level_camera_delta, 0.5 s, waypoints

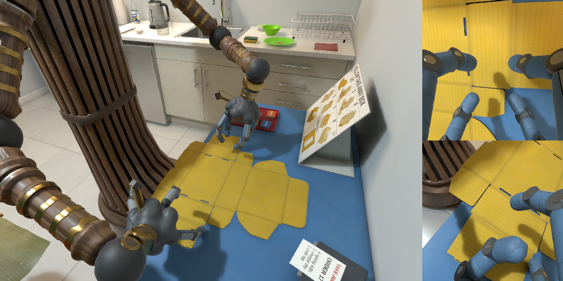R -145 569 398, 7 61 79, 89 33 -33, 195, tips 0 -118 177, 45 0 179, -9 111 178, 26 0 113. L 64 566 722, -30 94 -14, -35 2 93, 65, tips 0 42 179, 42 0 179, 0 -42 179, -46 1 180. Base. Camera 1408, -2 62 78, 100 3 0

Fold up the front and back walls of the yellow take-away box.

R518480488510501497500t500500500i501500500m497497501r500500500 L400490450500496464501t500501500i500500500m500501500r504499499 B500500500
